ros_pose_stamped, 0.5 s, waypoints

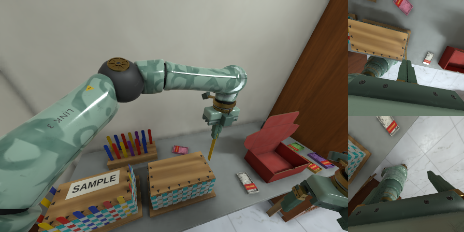R 357 -282 1038, 0 0 -100, 0 -100 0, 110. L 518 -26 1098, 0 1 -100, 53 -85 -1, 0. Base. Camera 146 26 1410, 80 25 -55, 30 -95 0
right_pose: {position: {x: 0.3572, y: -0.2822, z: 1.0375}, orientation: {x: -1.000, y: 0.000, z: 0.001, w: 0.000}}
right_gripper: {position: 0.1100}
left_pose: {position: {x: 0.5175, y: -0.0262, z: 1.0982}, orientation: {x: -0.961, y: -0.277, z: -0.001, w: 0.003}}
left_gripper: {position: 0.0002}
base: {forward: 0.0000, left: 0.0000, turn_left: 0.000}

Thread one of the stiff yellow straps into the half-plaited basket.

right_pose: {position: {x: 0.3569, y: -0.2816, z: 1.0376}, orientation: {x: -1.000, y: 0.000, z: 0.002, w: 0.000}}
left_pose: {position: {x: 0.5174, y: -0.0252, z: 1.0913}, orientation: {x: -0.961, y: -0.277, z: -0.001, w: -0.001}}
left_gripper: {position: 0.0000}
base: {forward: -0.0001, left: 0.0000, turn_left: 0.000}
